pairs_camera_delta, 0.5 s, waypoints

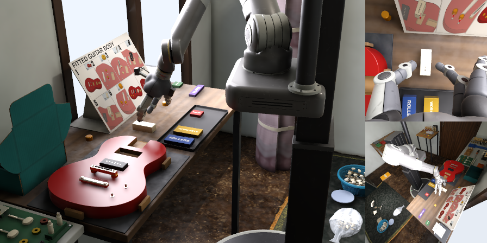R -137 -34 1821, -37 74 56, 41 -41 81, 47, tips 0 -36 176, 30 122 159, 0 34 178, -30 124 157. Base. Camera 855, -3 -89 -45

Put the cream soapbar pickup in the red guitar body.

position x=-6 y=+36 z=+21 rotation rx=+0.5 ry=+0.2 rz=-0.2 grip=+1 thumb thumb_x=+0 thumb_y=+0 thumb_z=+0 index index_x=+0 index_y=+3 index_z=-3 middle middle_x=+0 middle_y=+0 middle_z=+0 ring ring_x=+0 ring_y=+0 ring_z=+0 | base forward=+0 left=+0 turn_left=+0.0
